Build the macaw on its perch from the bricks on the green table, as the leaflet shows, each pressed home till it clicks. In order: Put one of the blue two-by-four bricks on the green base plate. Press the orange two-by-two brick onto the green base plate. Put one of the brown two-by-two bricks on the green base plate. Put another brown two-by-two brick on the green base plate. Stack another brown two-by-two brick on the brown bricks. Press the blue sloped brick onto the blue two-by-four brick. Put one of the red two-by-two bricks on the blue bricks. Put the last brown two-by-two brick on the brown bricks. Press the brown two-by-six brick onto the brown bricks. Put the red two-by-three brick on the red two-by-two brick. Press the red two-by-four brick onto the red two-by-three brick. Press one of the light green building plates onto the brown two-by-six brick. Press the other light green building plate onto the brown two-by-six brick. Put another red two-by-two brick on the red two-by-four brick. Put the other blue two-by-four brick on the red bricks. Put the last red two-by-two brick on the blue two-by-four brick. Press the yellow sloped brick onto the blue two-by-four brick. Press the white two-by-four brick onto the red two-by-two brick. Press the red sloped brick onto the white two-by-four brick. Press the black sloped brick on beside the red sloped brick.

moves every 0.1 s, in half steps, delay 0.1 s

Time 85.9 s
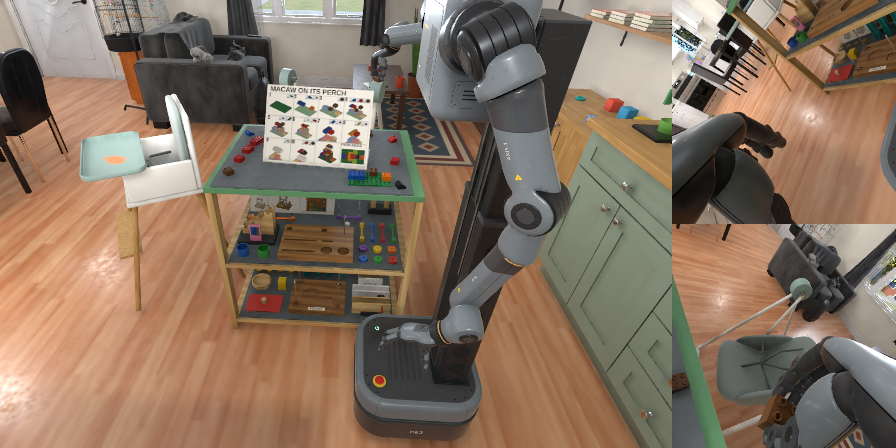C536 R545614687501600501442500582025t516524623i525565625m506566624r487542557e604547592 L551726409480597487582509443096t517513622i529394623m506393625r482393621e593593395

R435478426498450499500e513504491
R439484424498450499500e509516489
R441484421497448501500e505516492
R448484418497448501500
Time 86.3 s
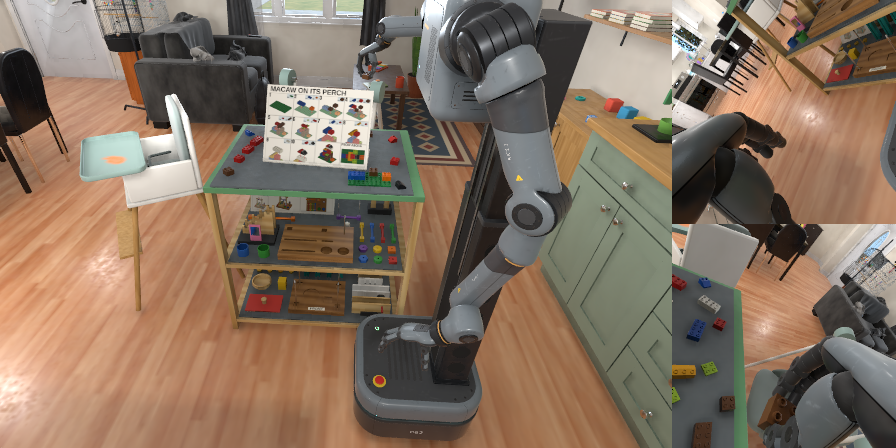C536 R531608671501600501417500556025t516524623i525565625m506566624r487542557e607547590 L551726409480597487582509443096t517513622i529394623m506393625r482393621e593593395

R454482415499448502500
R467480413500448500500
R478478411498446499500e509516489
R491476409497446501500e510528485
